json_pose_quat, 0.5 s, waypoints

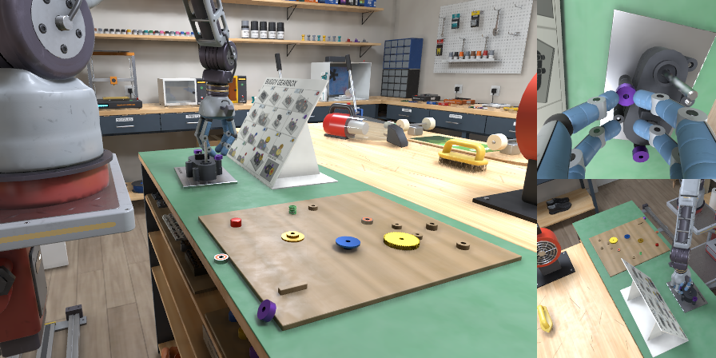R 588 467 76, -4 8 -100, -99 -13 3, 15, tips 19 -15 146, 18 15 146, -18 15 147, -18 -14 147. Base. Camera 288 -566 289, 39 88 -27, 91 -41 0
{"arm": {"position": [0.588, 0.467, 0.076], "rotation": [0.016, -0.751, 0.659, 0.043], "gripper": 0.015, "thumb": [0.019, -0.015, 0.146], "index": [0.018, 0.015, 0.146], "middle": [-0.018, 0.015, 0.147], "ring": [-0.018, -0.014, 0.147]}, "base": [0.000, 0.000, 0.000]}

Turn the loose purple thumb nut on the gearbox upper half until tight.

{"arm": {"position": [0.588, 0.467, 0.075], "rotation": [0.017, -0.750, 0.660, 0.044], "gripper": 0.000, "index": [0.018, 0.009, 0.147], "middle": [-0.018, 0.008, 0.147], "ring": [-0.018, -0.008, 0.147]}}
